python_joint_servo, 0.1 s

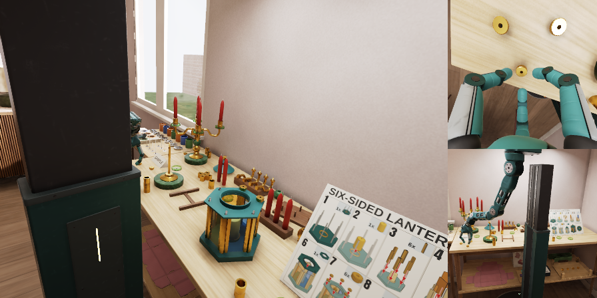R joints 53 19 57 32 -49 125, 383 -332 52, -1 0 -100, -97 23 1, 40, tips 0 -28 153, 25 14 152, -24 14 153. Torso joints 832. Base. Camera -698 135 544, 65 -69 -33, -70 -71 9
arm.servo_j([0.928, 0.340, 1.002, 0.567, -0.857, 2.174])
arm.gripper.move(0.040)
arm.move_thumb(0.000, -0.028, 0.153)
arm.move_index(0.025, 0.014, 0.152)
arm.move_middle(-0.024, 0.014, 0.153)
torso.move(0.832)
base.move(0.000, 0.000, 0.000)

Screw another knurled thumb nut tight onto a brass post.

arm.servo_j([0.926, 0.351, 0.960, 0.581, -0.829, 2.154])
arm.move_thumb(0.000, -0.029, 0.153)
